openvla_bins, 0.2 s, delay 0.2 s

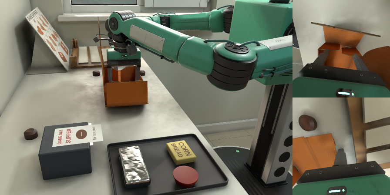R -155 -153 1255, -3 90 44, -18 -44 88, 0. L -79 -51 873, -3 90 43, -98 6 -18, 83. Base. Camera 421, 2 -90 -43

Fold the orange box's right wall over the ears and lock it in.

129 121 125 120 118 150 1 128 128 128 128 128 128 194 128 128 128
